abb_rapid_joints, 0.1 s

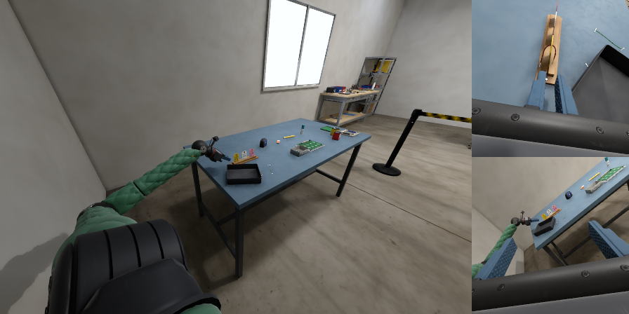R joints 25 30 -7 137 -97 61 10, 599 -100 287, 36 93 -7, 85 -36 -37, 110. L joints -24 59 37 106 -103 51 -14, 649 760 67, 82 -11 -56, -13 -99 0, 15. Torso joints 564. Camera 117 72 550, 58 66 -48, 75 -66 0
T_ROB_R: MoveAbsJ [25.4,29.9,-7.5,137.0,-97.4,61.1,10.3], vmax, fine, tool0;
T_ROB_R: g_MoveTo 110.0;
T_ROB_L: MoveAbsJ [-24.1,59.3,37.3,106.3,-103.1,51.0,-13.6], vmax, fine, tool0;
T_ROB_L: g_MoveTo 15.3;
Set_torso [563.5];

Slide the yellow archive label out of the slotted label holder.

T_ROB_R: MoveAbsJ [25.4,29.9,-7.4,137.1,-97.4,61.1,10.3], vmax, fine, tool0;
T_ROB_L: MoveAbsJ [-22.7,60.8,34.0,104.8,-104.4,49.3,-12.2], vmax, fine, tool0;
